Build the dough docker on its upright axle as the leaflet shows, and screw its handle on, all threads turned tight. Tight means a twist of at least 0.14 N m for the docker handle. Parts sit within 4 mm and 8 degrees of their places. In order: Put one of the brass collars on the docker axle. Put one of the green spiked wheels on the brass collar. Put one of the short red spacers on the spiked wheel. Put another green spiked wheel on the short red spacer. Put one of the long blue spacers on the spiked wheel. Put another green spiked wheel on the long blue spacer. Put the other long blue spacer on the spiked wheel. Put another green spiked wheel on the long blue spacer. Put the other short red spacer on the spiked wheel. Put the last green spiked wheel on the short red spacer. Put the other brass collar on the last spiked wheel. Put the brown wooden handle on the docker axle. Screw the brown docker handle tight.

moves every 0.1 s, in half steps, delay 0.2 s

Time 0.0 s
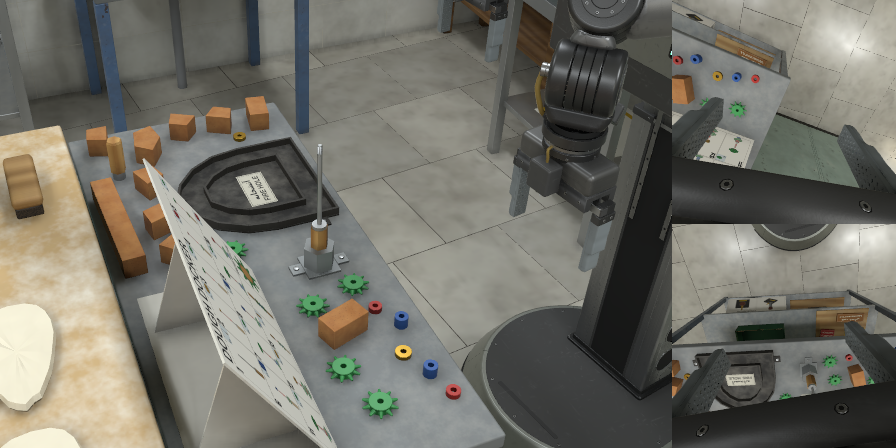C539 R559667573500600500553500415110e532580627 L571670454500600500553500415110e633589459

hold
B505500500
B517500500
B532500500
B545500499
B552500499
B555500499
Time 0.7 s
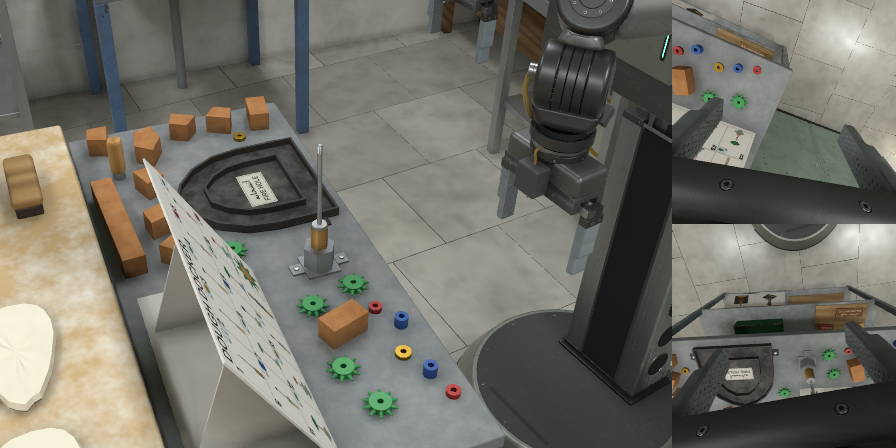C539 R550667567499600500553500415110e522580621 L562670448500600500553500415110e623589452

B550500500
B538500500
B524500500
hold
hold
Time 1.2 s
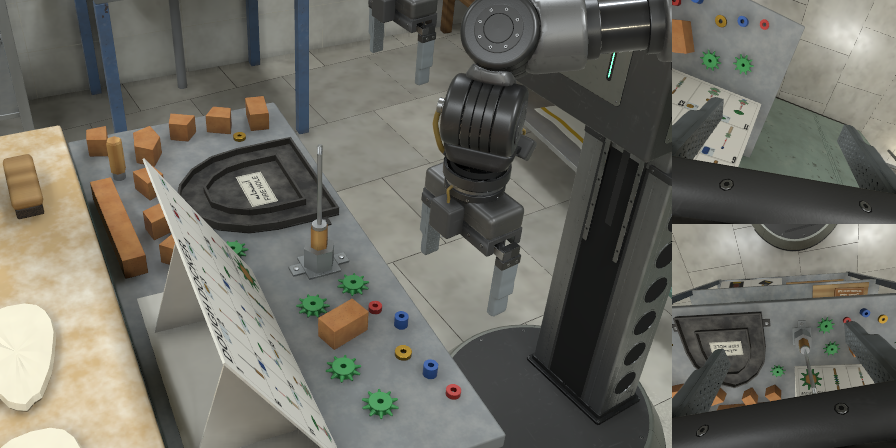C539 R529668554500600500553500415110e503580609 L540671435501600500553500415110e603589440

hold
hold
hold
R486506496502508496460 L496508502502512498460
R480508496504518492460 L500512508502526496460
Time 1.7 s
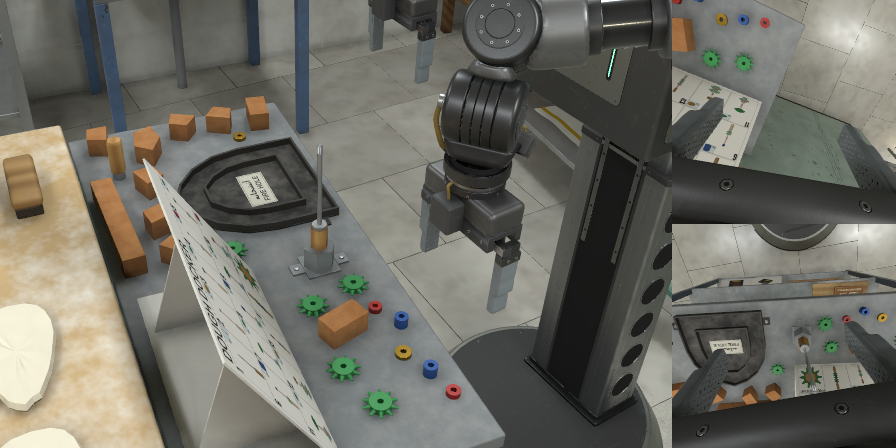C539 R530667554500600500553500415110e503580609 L541670435500600500553500415110e603589440

R470512495506532488460 L504518516504544492460
R458516493506540484463 L502524520504558488460
R448520489506546482500 L500530522502564486460
R444522487506548480500 L498532522502568484466e457498533
R448520487504550478500 L500530520500568484500
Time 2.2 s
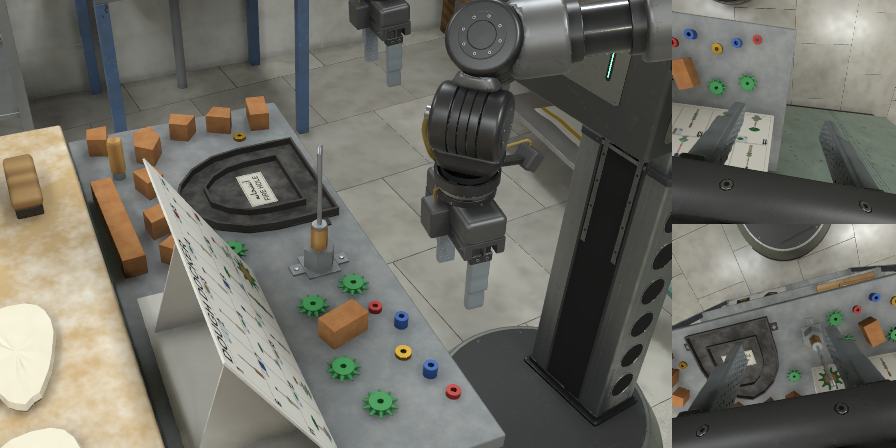C539 R522670553511599503529500404066e498587610 L542675439508600501517500402057e597590443

R450520487502548478500 L502528518498568486500e459508527
R450518487500548480500 L504530520496568486500
R448518483498548480500 L502530518496568486500
R448518483496550480500 L500530516494568486500
R446520483494550480500 L498530516492568488500e472510521
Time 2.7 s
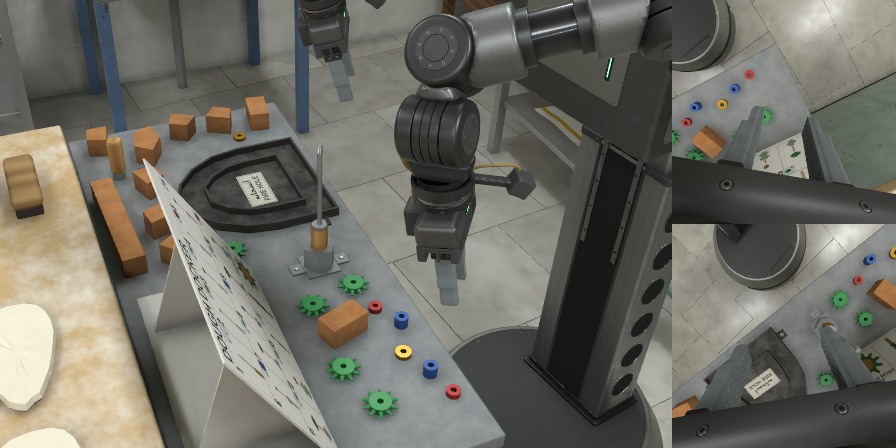C539 R509675549530595496487500401066e491598615 L542683443519598491459500409038e588591451

R446520483492548480500 L498530518490570490500e476510518
R446518481490548482500 L498530516490570490500
R446518479488550482500 L496530516488568492500
R444518479488550482500 L496530516486568494500e482510512
R440518479486550484500 L494528518486568494500e486512506
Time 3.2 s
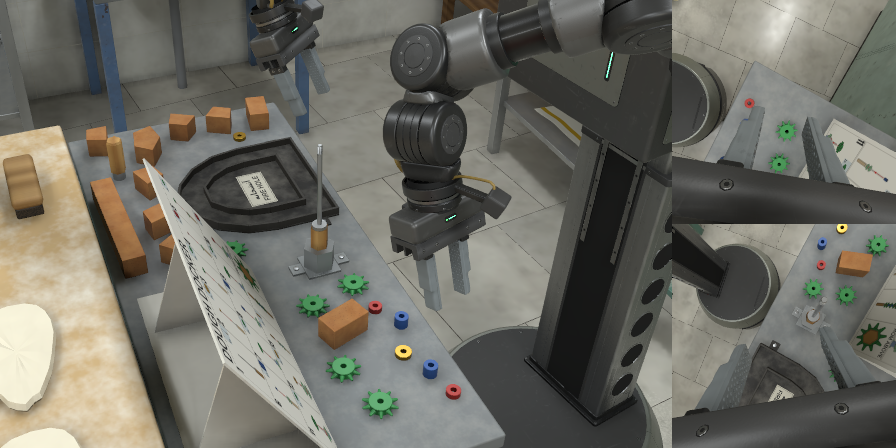C539 R497680545540589478451500413066e487608621 L541690447518595474418500443038e582593455

R440516479484548486500 L492528518486568496500e488508508
R440518479484548486500 L492530516486568498500e490504510
R440516479482550488500 L492530518486570500500e492516496
R438516481480550490500 L490528520486570502500e494522488
R438516481480550490500 L488528520486568504500e496522486
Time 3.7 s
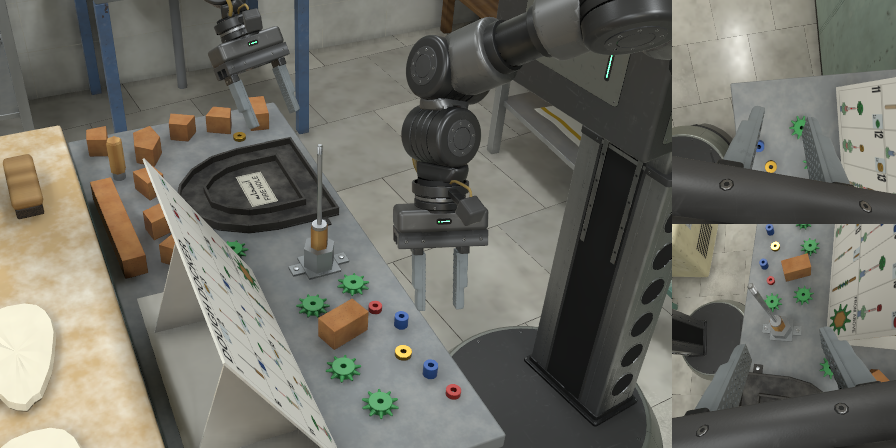C539 R480685540535578448417500444066e484624634 L539698452498590456400500504038e578595458

R438516481480548492500 L488530522486568504500e498532476
R440514481480546494500 L490530522486568506500e503538468
R452512485484536498500 L490530522488568508500e509540462
R468508489488526500500 L487528526490568510500e519552446
R486502494492514500500 L489528526490568512500e531566431
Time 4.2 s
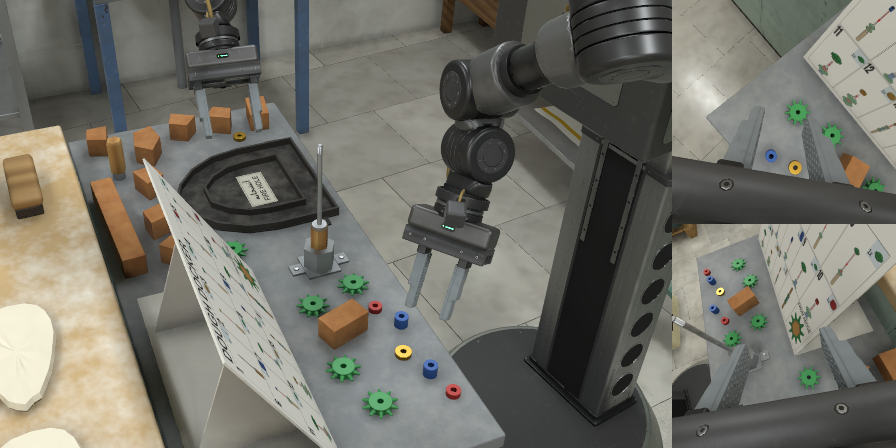C539 R466688536517567428403501478066e484634642 L536705457471584454416500555038e578601453

L489530528492570512500e556588407
L491530528494568512500e578596400
L491528526496564514500e600600398
L493526526496562514500
L493524528498560514500
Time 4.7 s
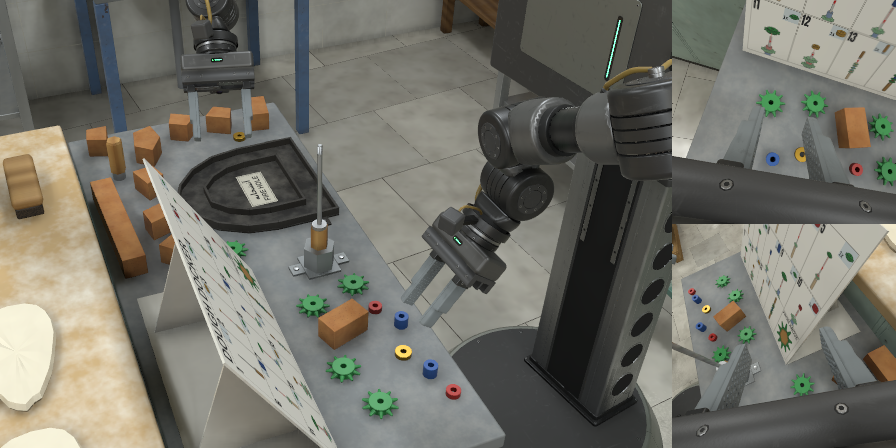C539 R464689535511564424401500486066e485638645 L533713464440577478465500594038e592623431

R500500500 L495526530500560514500
L495530532502564516500
L493542536504566516500
R500500500 L493564544504562516500e554584491
L495574544504550514500e520574504
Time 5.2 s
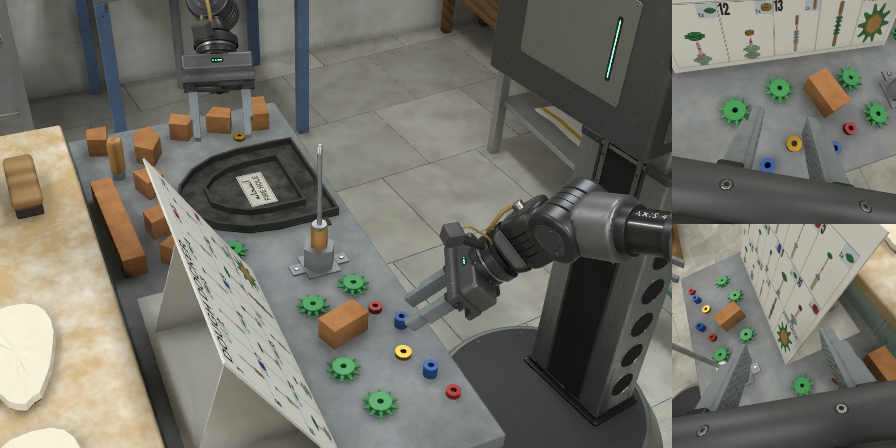C539 R464689535511564424401500486066e485638644 L532721472429569512517500599038e619648417

L497566534504530508500e502556508
L498544522504514504500
L500522510
hold
L500500500
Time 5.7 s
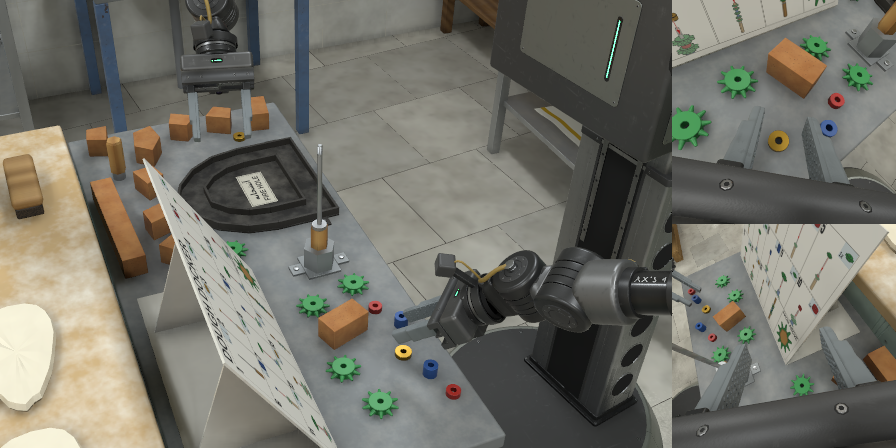C539 R463689535511564424401500486066e485638644 L532734479430564531540500592038e621660418

hold
hold
hold
L500516500
L500534502
L500550502
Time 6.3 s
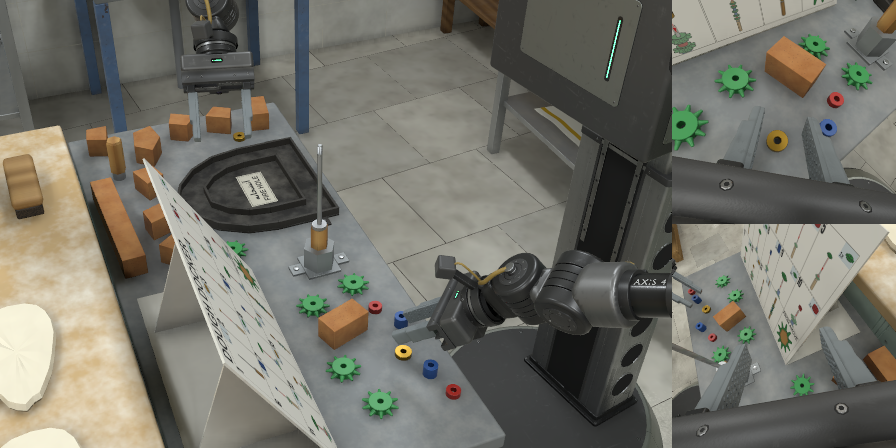C539 R463689535511564424401500486066e485638644 L532734479430564531540500592038e621660418

L500552502
L500542502
L500530502500500500476
hold
L500506500
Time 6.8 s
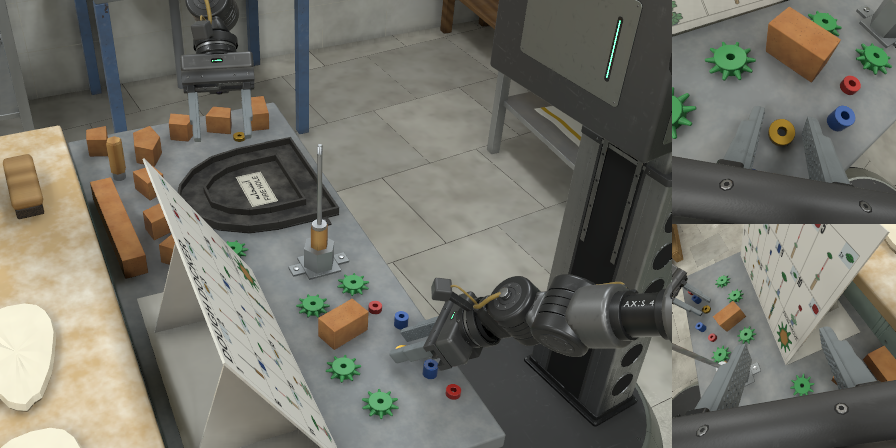C539 R463689535511564424401500486066e485638644 L531746480430564531540500592038e620668420

hold
hold
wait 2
L500484500
L500464502500498500500
L492438514500496500500e488460492
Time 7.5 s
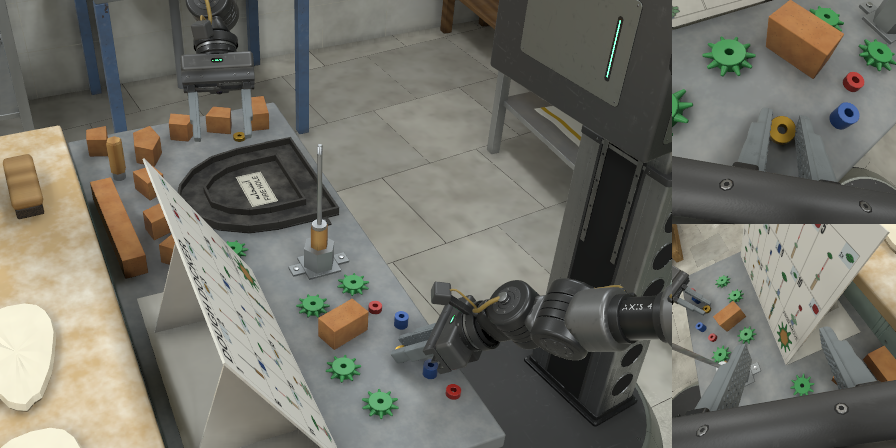C539 R464689535511564424401500486066e485638644 L531746480430564531540500592023e620669420

L483422530500496500500e472452495
L475412546500494500500e454448503
L469410555500492500500e440448511
L467412559500492500500e428440517
L467410559500492500500
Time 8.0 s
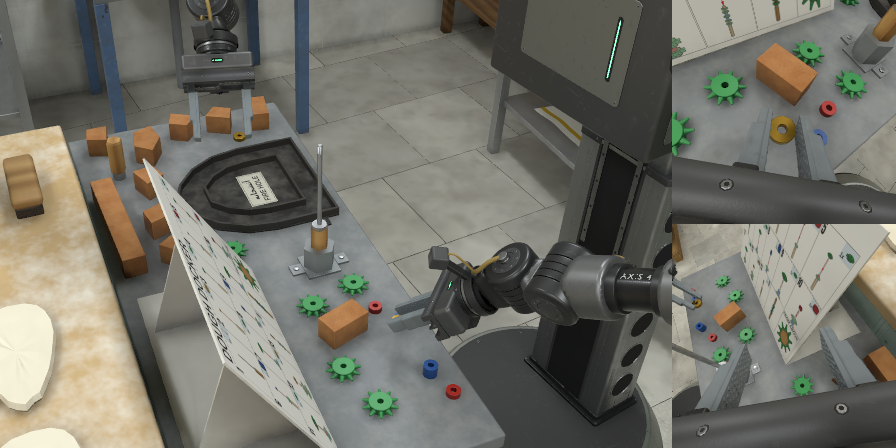C539 R464689535511564424401500486066e485638644 L529731485429564529537500593023e615660419

L467410559500492500500
L467412559500490498500
L467412559500490498500
L467412559500490500500e411386570
L465410561500492500500
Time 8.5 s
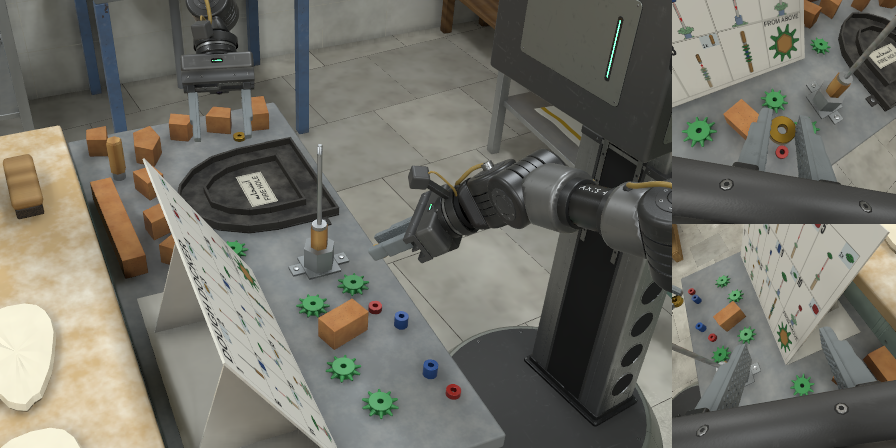C539 R464689535511564424401500486066e485638644 L520707501427564523529500596023e591637429

L467412561500492500500
L465414565500490500500
L465424567500490500500
L463444571
L463470569500496498500e458454587
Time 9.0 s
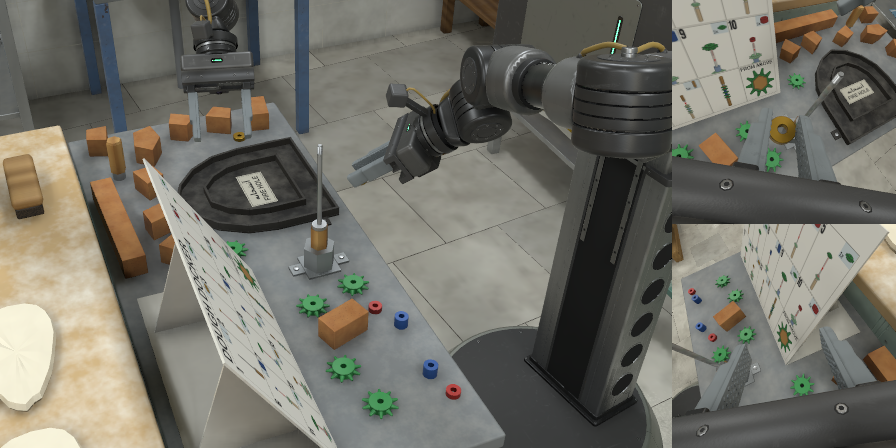C539 R464689535511564424401500486066e485638644 L512686516425564517522500597023e575610451

L473500547e465486563
L486518524500498500500
L498520506
L502510500500500502500
hold
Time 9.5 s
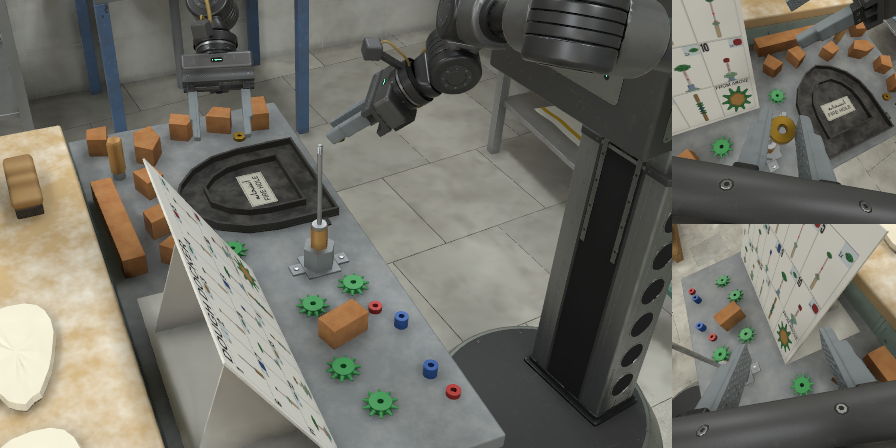C539 R463689535511564424401500486066e485638644 L505683529425565515519500598023e568607464

hold
hold
hold
hold
L496500500
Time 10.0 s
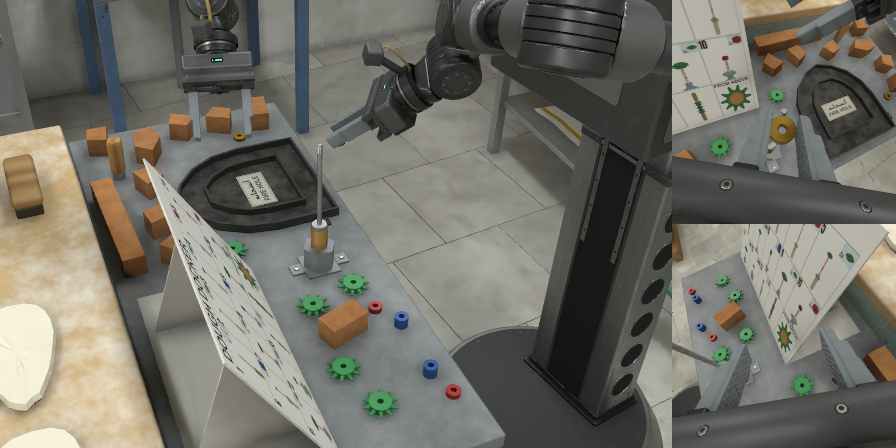C539 R463689535511564424401500486066e485638644 L505683529425564515519500598023e568607464

L492500502
L490500502
L490502502
L488502502
L490502502
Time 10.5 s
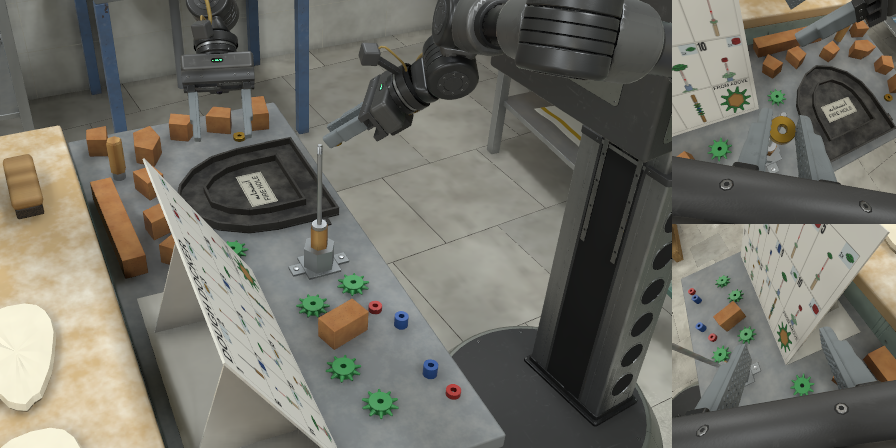C539 R464689535511564424401500486066e485638644 L504683529425564515519500598023e567608465

L490500502
L490500502
L490500502
L490502502
L490504502
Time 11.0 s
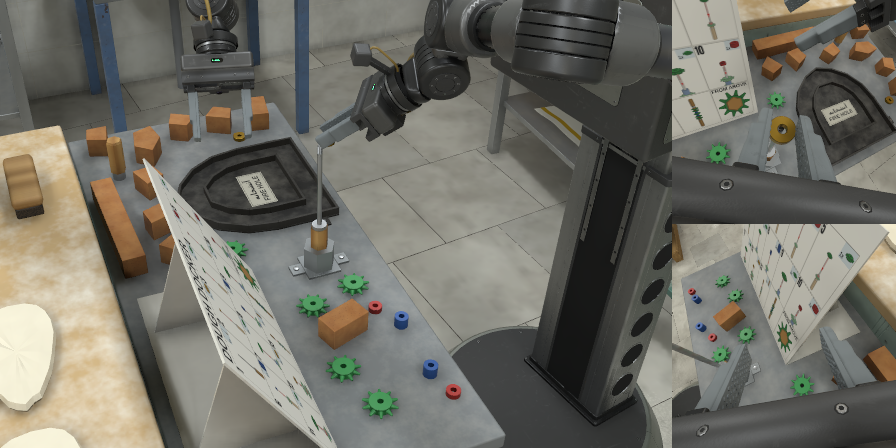C539 R464689535511564424401500486066e485638644 L501684530425564515519500598023e566609465

L492506502
L496508502
L500510500
L500510500
L500510500
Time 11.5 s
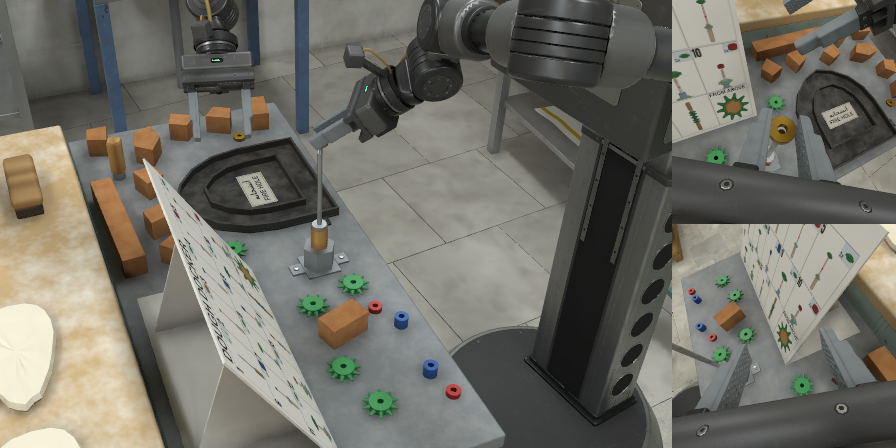C539 R463689535511564424401500486066e485638644 L499686530425564515519500598023e565611465

hold
hold
hold
L502520500
L502542500
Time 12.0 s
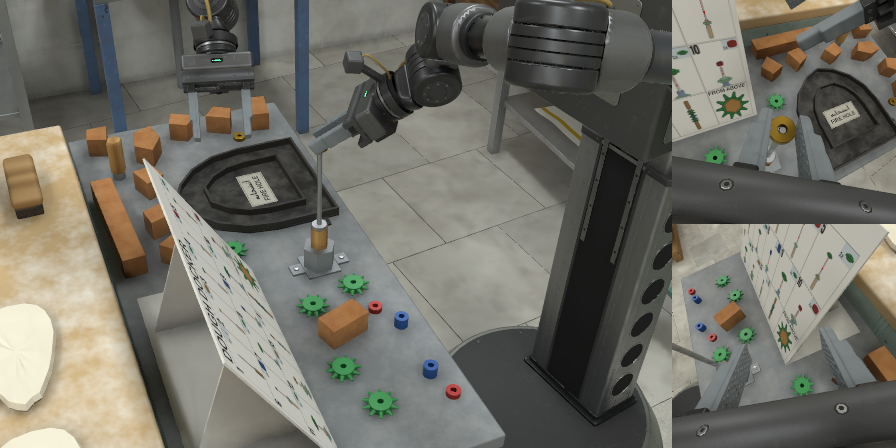C539 R463689535511564424401500486066e485638644 L499687530425564515519500598023e565612465

L502570500
L500588500e484568498
L500600500
L500600500
L502594500
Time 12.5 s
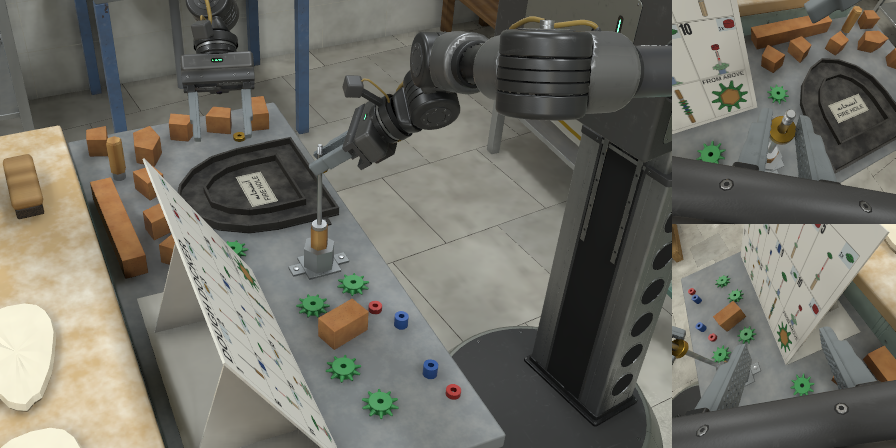C539 R464689535511564424401500486066e485638644 L499699530425564515519500598023e562622465

L504584498
L502560498
L502542500500500500515
L500520500
hold
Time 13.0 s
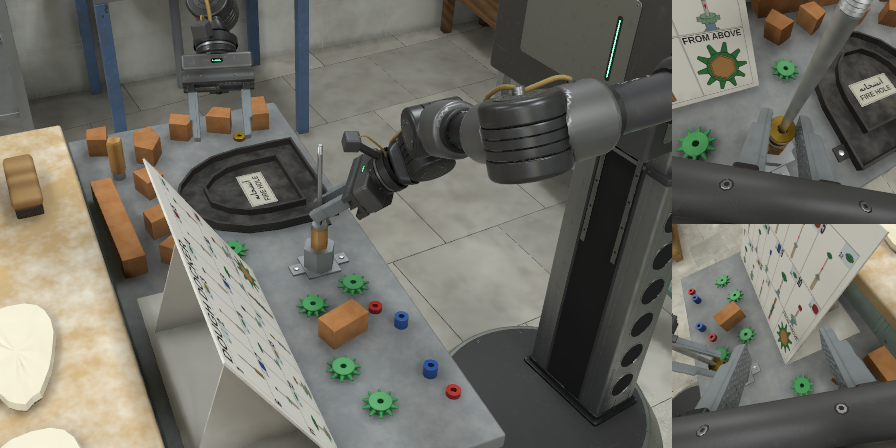C539 R463689535511564424401500486066e485638644 L499722530425564515519500598023e561643464

hold
hold
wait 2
L516494498
L534490493500500500528e506484490
L554498479500496500500
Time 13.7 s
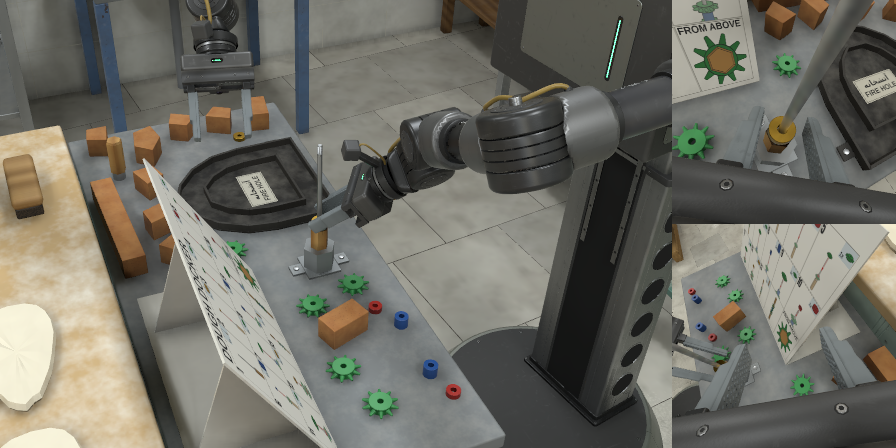C539 R463689535511564424401500486066e485638644 L499724530425564515519500598038e561643464

L563514463500492500500
L555542451500488500500
L533560447500486500500
L519558454500488500500
L511540468500492500500e520538478
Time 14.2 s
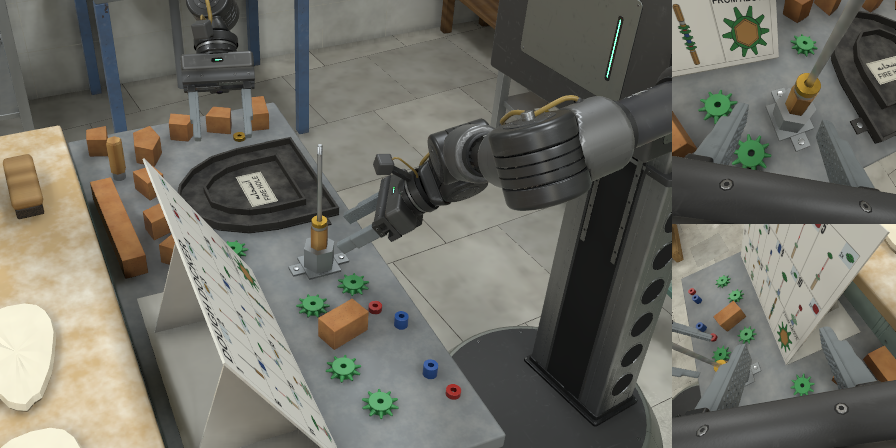C539 R464689535511564424401500486066e485638644 L512729521424564509512500599066e565648456

L504520484500496500500e514524486
hold
hold
hold
L502516500
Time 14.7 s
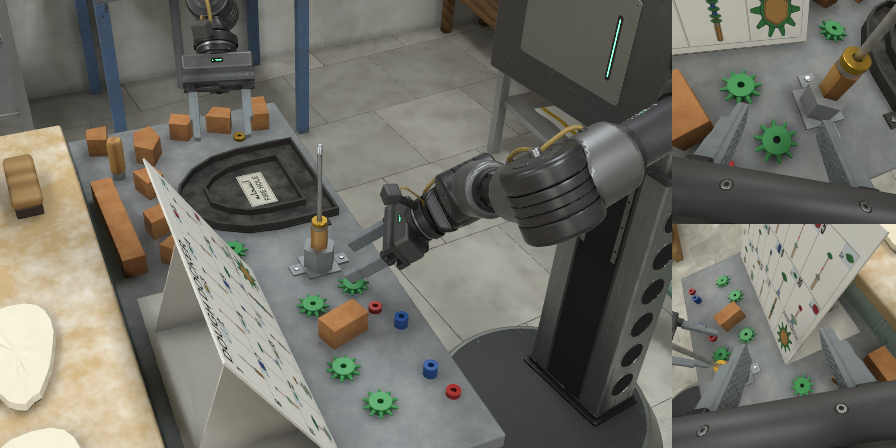C539 R464689535511564424401500486066e485638644 L513735517424564506508500600066e568653453

L502532500e508532494
L502544500e516554494
L500546500e520560492
L500538500e518550494
L500528500500500500476e514536496
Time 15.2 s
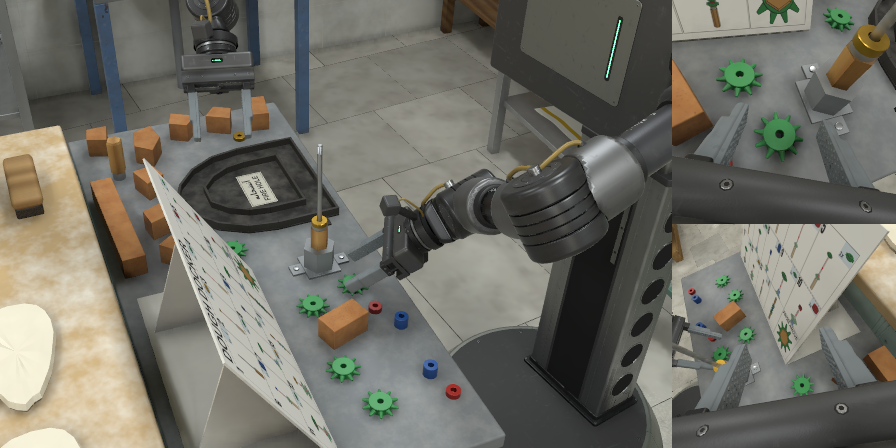C539 R463689535511564424401500486066e485638644 L513743517424565506508500600066e571662452

L500514500e508518498
hold
hold
hold
hold
